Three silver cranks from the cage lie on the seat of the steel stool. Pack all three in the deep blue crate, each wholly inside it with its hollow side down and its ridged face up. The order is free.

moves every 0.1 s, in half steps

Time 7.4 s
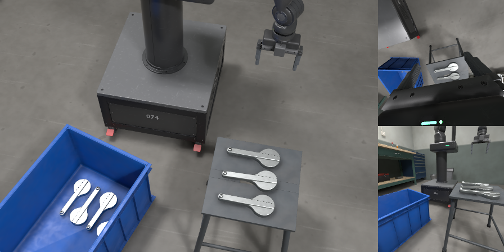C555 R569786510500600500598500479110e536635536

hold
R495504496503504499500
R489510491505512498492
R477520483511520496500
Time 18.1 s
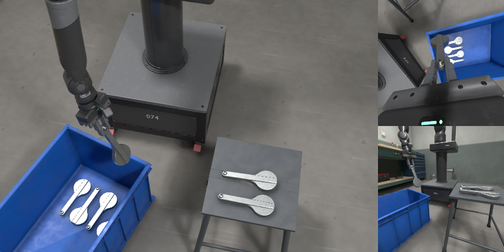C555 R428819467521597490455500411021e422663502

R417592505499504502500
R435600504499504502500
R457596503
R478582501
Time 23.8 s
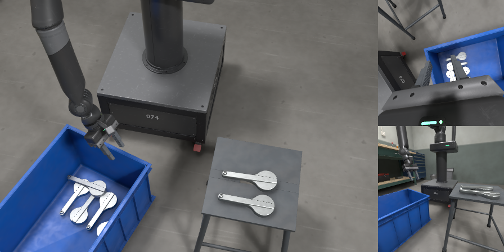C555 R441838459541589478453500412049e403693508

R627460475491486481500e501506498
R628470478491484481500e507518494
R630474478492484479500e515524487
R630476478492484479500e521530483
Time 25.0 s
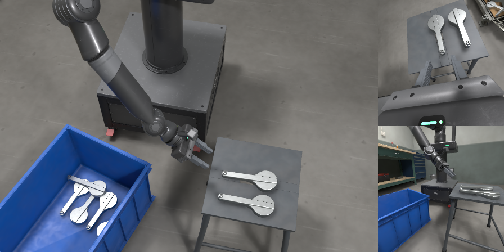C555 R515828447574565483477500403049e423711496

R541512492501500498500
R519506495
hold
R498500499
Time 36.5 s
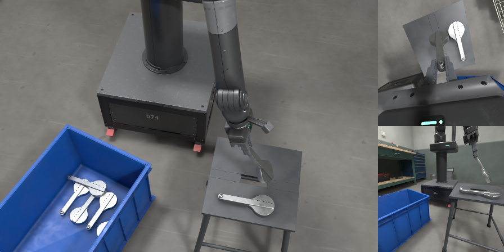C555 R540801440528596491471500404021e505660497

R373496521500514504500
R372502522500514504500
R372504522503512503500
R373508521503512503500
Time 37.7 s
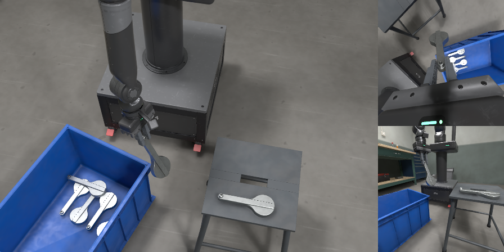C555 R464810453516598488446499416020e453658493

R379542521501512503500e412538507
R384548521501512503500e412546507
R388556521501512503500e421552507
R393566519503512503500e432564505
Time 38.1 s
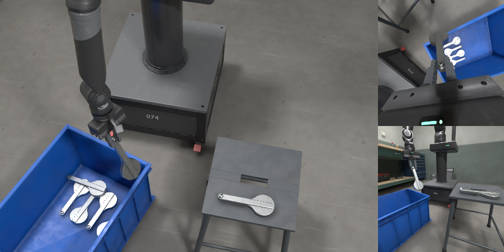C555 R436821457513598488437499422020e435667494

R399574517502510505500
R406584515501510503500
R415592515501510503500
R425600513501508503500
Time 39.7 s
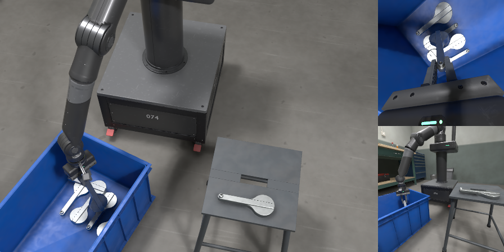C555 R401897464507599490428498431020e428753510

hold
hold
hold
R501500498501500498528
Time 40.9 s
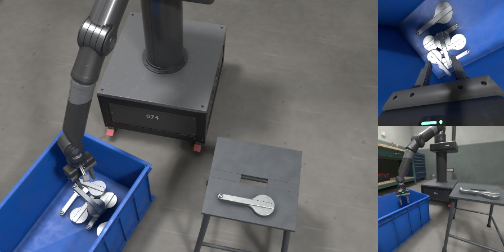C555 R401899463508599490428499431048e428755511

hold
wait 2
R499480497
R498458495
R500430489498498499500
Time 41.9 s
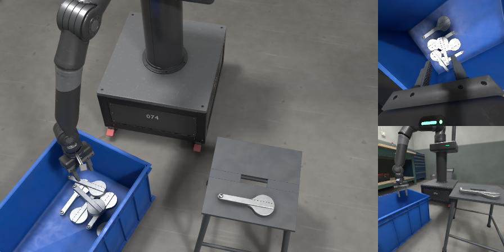C555 R404873459510599487429498429048e421723500

R558382467493488490500
R574392465490486487500
R585402461488484484500
R599414458487482481500
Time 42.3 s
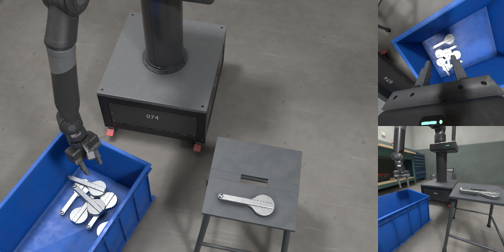C555 R419851452520596482436499423048e417700498

R611426457487480479500
R619438458488480477500
R623448460488478477500
R625458459486478476500
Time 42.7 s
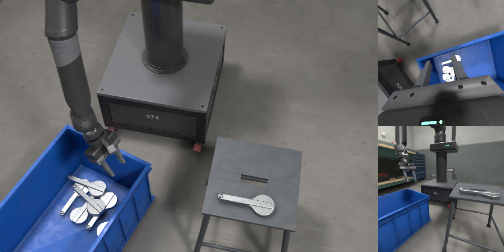C555 R443837443537590478448500414048e417693498

R630466459487478475500
R632472462488478473500
R632474462490478474500e517538490
R631476461490478474500
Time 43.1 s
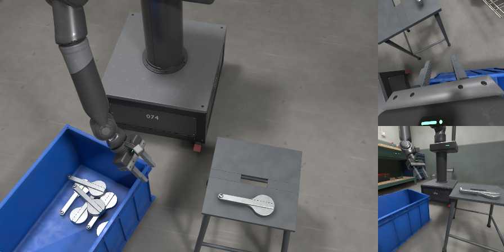C555 R471830435556580478463500407048e420698497

R632476462490478474500
R633484465493480477500
R626494468494484480500
R612504473496488485500
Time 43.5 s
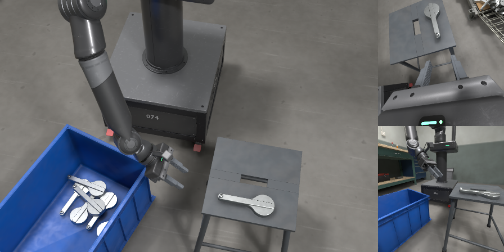C555 R498827427571568483477500403048e430707492

R590514479498494490500
R568514484498498495500
R543514491
R519508495
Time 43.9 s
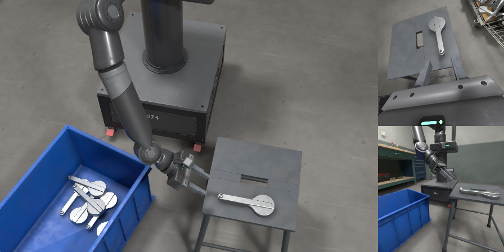C555 R513830423575564484480500402048e440715490

R505502498500500500500
R500498500
hold
R502502501
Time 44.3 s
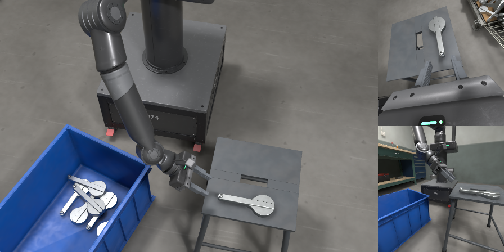C555 R514830423575564484480500402048e441715490

R510510498
R522522494500500500495
R536536492
R545544492
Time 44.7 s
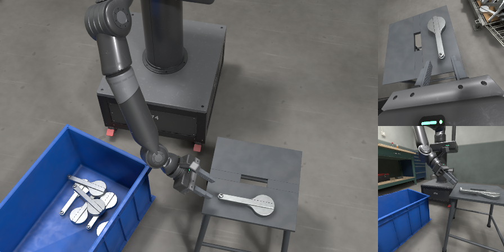C555 R518835422575564485480500402048e445720489

R548546490
R543544491500502500496
R536536494
R526524496
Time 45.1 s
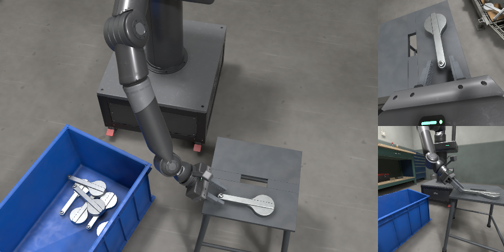C555 R527844421575564485479501402041e456730490

R512512497
hold
hold
R500500500500500500496
hold
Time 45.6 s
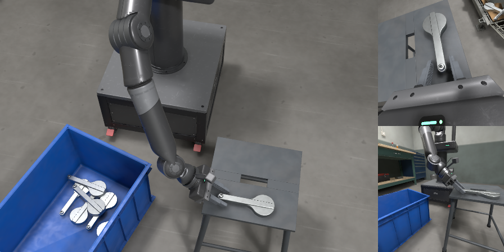C555 R529845420575564484479500402041e458732491

R500500500500500500496
hold
R500498500500500500496
hold
hold
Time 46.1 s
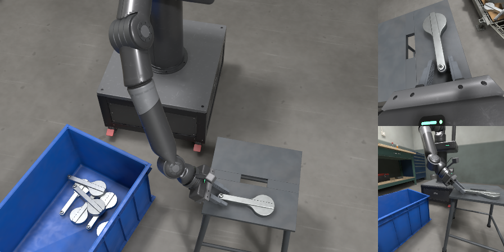C555 R529845420575564484479500402037e458732491

hold
R500500500500500500496
R500500500500500500496
R500500500500500500496
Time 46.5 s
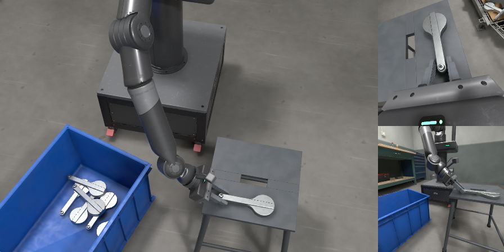C555 R529845420575564484479500402028e458732491

R500500500500500500496
R500500500500500500496
R500500500500500500496
R500498500500500500496
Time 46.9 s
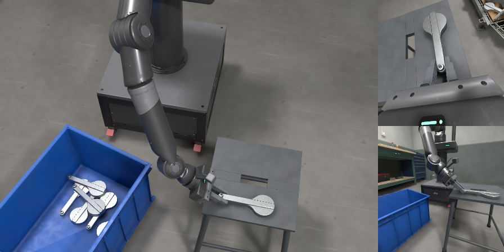C555 R529845420575564484479500402021e458732491

R500498500500500500496
hold
R500500500500500500496
R500500500500500500505
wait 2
R502482501
R504460500
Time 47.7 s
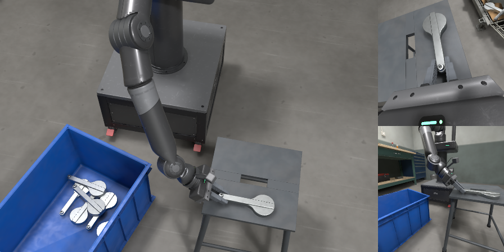C555 R529845420575564484479500402021e458731490

R512436497500500504500
R524422495501500512500
R536416494507500525500
R543420491510498537500
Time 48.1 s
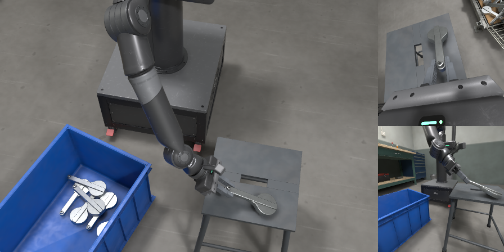C555 R533830419569571485479500402021e460712486

R553426488509498543500
R560432487508500545500
R565442487508500541500
R561452485508500536500
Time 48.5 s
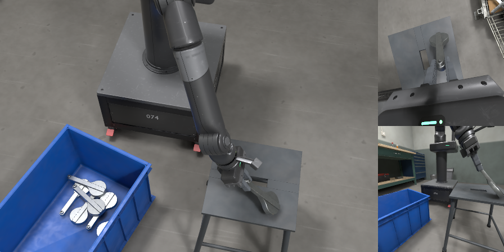C555 R545816417544589491479500402021e492691487

R549468489505500528500
R536478492503500519500
R517490496500500509500
hold
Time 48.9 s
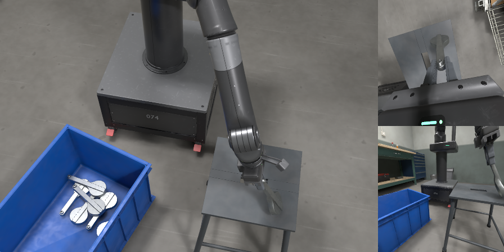C555 R552811415531595494479500402021e509691492

hold
hold
R500500500500500500490
hold
hold
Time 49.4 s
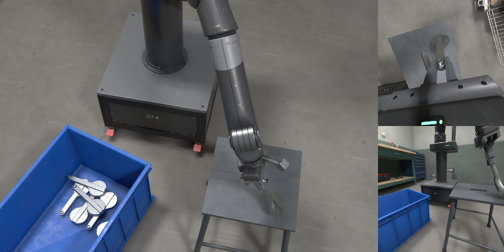C555 R552811415530595493479500402021e509691492

R497496501
R490484502500502500500
R477470507500506500500
R452464514500514500500
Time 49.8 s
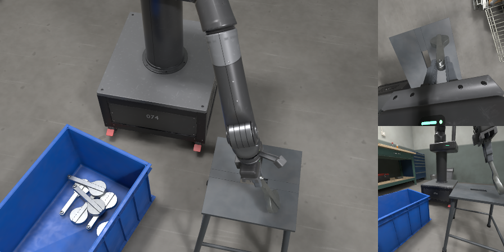C555 R549808416530595492476500403020e508686492

R427468522500520500500
R401478531502526501500
R387488538501530503500
R377496540501532503500
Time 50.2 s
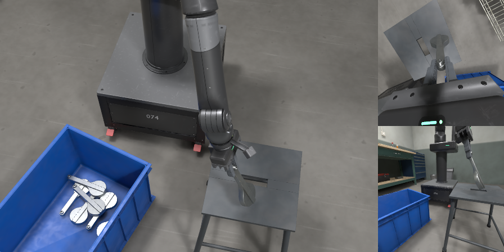C555 R528804423526596487458499409020e499670492

R375498541501534503500
R373500540504534502500
R375500541504532502500
R375504541502532501500
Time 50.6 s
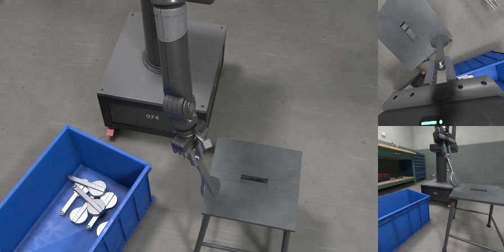C555 R502804432521596482437500422020e483661492

R377504540501532503500
R375508541503534503500
R377508540502534501500
R375516541502532501500
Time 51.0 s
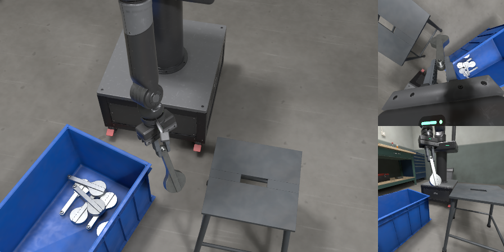C555 R479805439516596479422500438020e465657492

R377520542502532501500
R379530541504532502500
R380540539501532503500
R387554538501530503500
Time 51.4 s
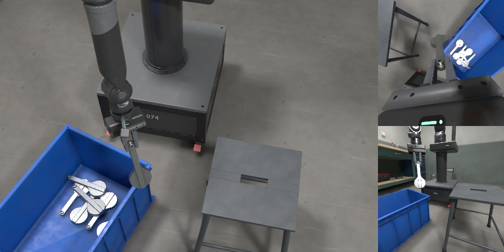C555 R450813449509597477408499460020e444660494

R394564537502528501500
R405578532502524501500
R413590529502522501500
R428602525500520500500
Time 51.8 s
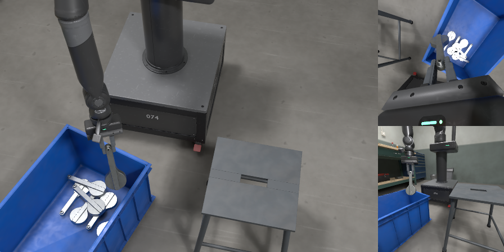C555 R433828455505597478403499475020e425674497

R441610520500516500500
R454616515500512500500e461616509
R467620510500508500500
R477624507499506502500
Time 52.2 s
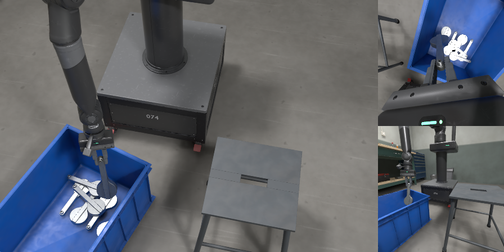C555 R422855458503598478401500485020e416698499

R487626505
R495628502
R500626500
R501618498
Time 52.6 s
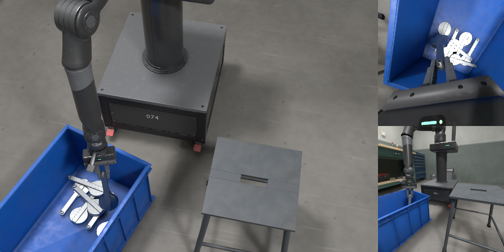C555 R421879459502598478401499486020e420725501

R502604496
R502584496
R503566497
R503548499
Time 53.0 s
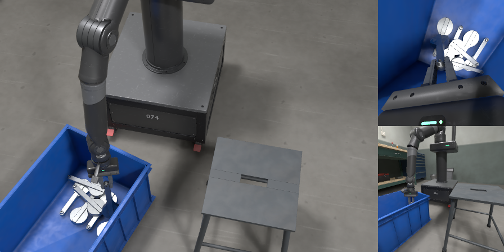C555 R421898459502598478401499486020e431746505

R501534498
R502518496
hold
hold
R500498500
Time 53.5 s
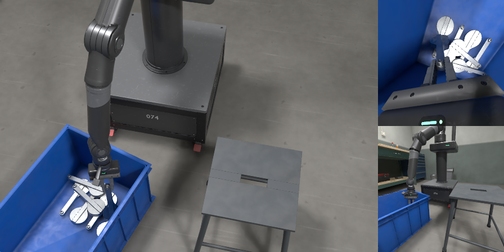C555 R421903459502597478401499486020e435752507

R500500500500500500528
hold
hold
hold
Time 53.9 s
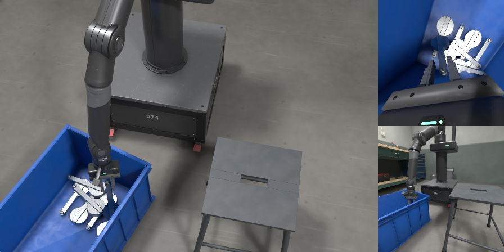C555 R421903458502598478401499486035e435752507

hold
hold
hold
hold
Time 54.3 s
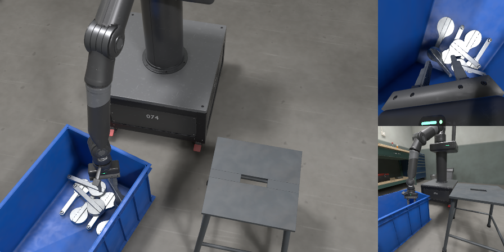C555 R421903458502597478401499486048e435752507

hold
hold
R498482499
R496462498501500498503
R493438495
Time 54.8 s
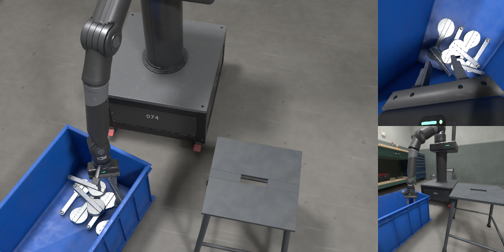C555 R421899458502597478401499486048e432748505

R493420497500500500506
R492400494500500500500
R492386494501500498503
R490380493
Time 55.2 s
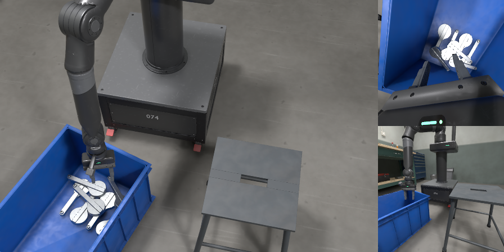C555 R420883457502597478401499486057e421726501

R490384493
R492398494
R493416497501500498503
R495440498
